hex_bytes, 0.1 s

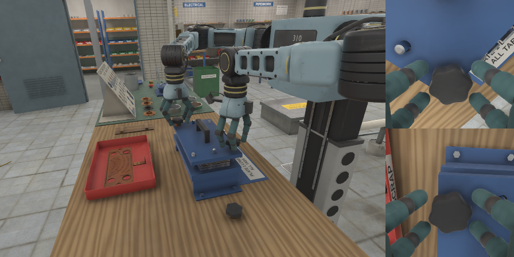R -64 299 748, 0 100 0, 95 0 32, 42, tips 18 -29 131, 19 29 131, -19 29 131, -19 -28 131. L 107 298 570, 1 100 0, 61 0 79, 40, tips 19 28 131, 19 -28 131, -19 -29 131, -19 29 131. Base. Camera 1291, -1 41 91, 100 3 0

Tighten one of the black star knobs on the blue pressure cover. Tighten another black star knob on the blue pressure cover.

7FE8018067FE7FE52AA128008008008008008008008008008008008008038047F580580752AA2D800800800800800800800800800800800800800800800
